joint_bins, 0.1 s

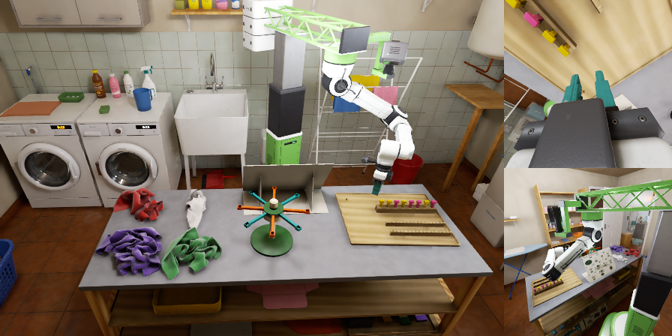R joints -73 62 103 115 -60 -92 -77, 670 43 151, -1 0 -100, 53 -85 0, 26. Torso joints 588. Base. Camera 1477 -1005 1074, -74 37 -56, 44 90 0

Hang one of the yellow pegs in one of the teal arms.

119 125 127 122 131 130 115 70 128 128 128 128
